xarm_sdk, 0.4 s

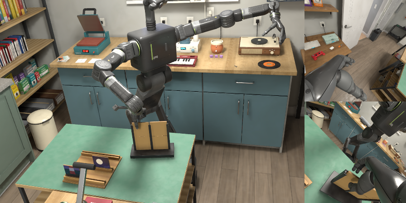R 394 -420 205, -2 1 -100, -79 61 3, 37, tips 15 20 125, 24 72 125, 6 72 125, -10 40 62, -22 39 55. L 499 573 450, -2 -74 -67, -94 -21 25, 96, tips 15 12 123, 21 -106 124, 4 -106 125, -13 -107 122, -28 -104 102. Base. Camera 1719 -1150 1215, -73 46 -50, 58 81 -9
right.set_servo_cartesian([393.9, -419.8, 204.5, 178.4, -0.2, -127.6])
right.set_gripper_position(328)
right.move_thumb(15.1, 20.3, 124.8)
right.move_index(24.2, 72.2, 125.5)
right.move_middle(6.3, 72.4, 125.3)
right.move_ring(-10.4, 40.4, 61.6)
right.move_little(-21.6, 39.4, 54.8)
left.set_servo_cartesian([499.0, 573.2, 449.9, 159.4, -43.9, -62.8])
left.set_gripper_position(850)
left.move_thumb(15.0, 12.0, 123.1)
left.move_index(21.1, -105.6, 124.2)
left.move_middle(4.0, -106.2, 125.3)
left.move_ring(-12.6, -106.9, 121.5)
left.move_little(-28.1, -104.4, 102.2)
base.move(0.0, 0.0, 0.0)

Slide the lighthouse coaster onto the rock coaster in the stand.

right.set_servo_cartesian([374.6, -403.5, 265.7, 178.3, -0.2, -127.6])
right.set_gripper_position(507)
right.move_thumb(15.2, 10.5, 123.8)
right.move_index(24.2, 83.3, 125.4)
right.move_middle(6.3, 82.0, 125.1)
right.move_ring(-10.4, 40.4, 64.5)
right.move_little(-21.2, 39.3, 59.0)
left.set_servo_cartesian([499.1, 573.4, 449.8, 159.5, -43.9, -62.9])
